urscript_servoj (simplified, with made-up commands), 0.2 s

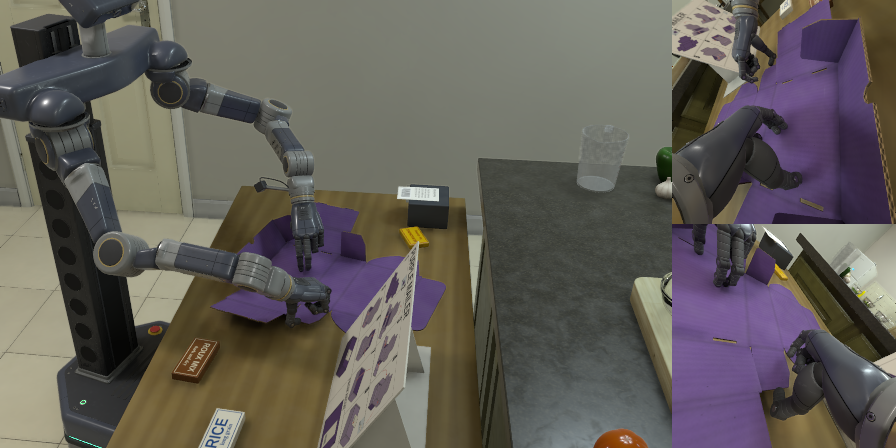R joints 26 58 -45 42 79 -66 -66, 661 -173 13, 10 15 -98, 51 84 17, 34, tips 14 13 109, 16 79 109, 6 44 74, -10 40 66, -22 39 60. L joints 33 66 -89 80 73 -50 -14, 543 39 17, 3 1 -100, -53 85 -1, 72, tips 14 -2 124, 24 -89 125, 6 -89 125, -10 -40 66, -21 -39 59. Torso joints 493. Base. Camera 1214 -1364 1008, -33 80 -50, 92 38 0
right: servoj([0.4507, 1.0125, -0.7913, 0.7260, 1.3742, -1.1466, -1.1472])
right: rq_move(166)
right: set_thumb([0.014, 0.013, 0.109])
right: set_index([0.016, 0.079, 0.109])
right: set_middle([0.006, 0.044, 0.074])
right: set_ring([-0.010, 0.040, 0.066])
right: set_little([-0.022, 0.039, 0.060])
left: servoj([0.5746, 1.1575, -1.5556, 1.3947, 1.2787, -0.8674, -0.2411])
left: rq_move(64)
left: set_thumb([0.014, -0.002, 0.124])
left: set_index([0.024, -0.089, 0.125])
left: set_middle([0.006, -0.089, 0.125])
left: set_ring([-0.010, -0.040, 0.066])
left: set_little([-0.021, -0.039, 0.059])
set_torso([0.493])
set_base([0.000, 0.000, 0.0000])

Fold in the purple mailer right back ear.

right: servoj([0.4451, 1.0273, -0.7915, 0.7596, 1.3647, -1.1601, -1.0961])
right: rq_move(172)
right: set_thumb([0.015, 0.015, 0.108])
right: set_ring([-0.010, 0.040, 0.067])
right: set_little([-0.021, 0.039, 0.060])
left: servoj([0.5519, 1.1554, -1.5704, 1.3616, 1.2835, -0.8883, -0.2480])
left: rq_move(57)
left: set_thumb([0.015, -0.003, 0.124])
left: set_index([0.025, -0.088, 0.125])
left: set_middle([0.006, -0.095, 0.127])
set_torso([0.492])
set_base([0.000, 0.000, 0.0002])
